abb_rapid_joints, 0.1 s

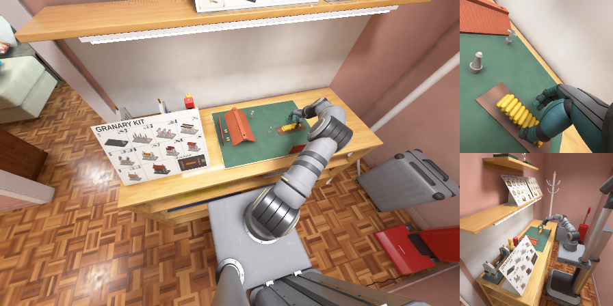R joints 58 62 20 60 14 40 -63, 509 -374 55, -7 0 -100, 100 4 -7, 45, tips 13 10 105, 18 68 105, 4 68 105. Torso joints 578. Base. Head -15 58. Camera 6 140 715, 51 -14 -85, -26 -97 0
MoveAbsJ [58.1,62.3,19.8,59.9,13.7,39.8,-63.2], vmax, fine, tool0;
g_MoveTo 45.1;
Set_thumb [12.5,10.2,104.8];
Set_index [18.2,67.6,105.5];
Set_middle [3.8,68.2,105.5];
Set_torso [577.6];
Set_base [0.0,0.0,0.0];
Set_head [-15.0,57.9];

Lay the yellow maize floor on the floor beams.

MoveAbsJ [57.8,65.1,19.7,58.8,13.6,38.5,-63.9], vmax, fine, tool0;
g_MoveTo 45.2;
Set_thumb [12.3,10.2,104.8];
Set_middle [3.8,67.7,105.4];
Set_base [0.0,-0.2,0.0];
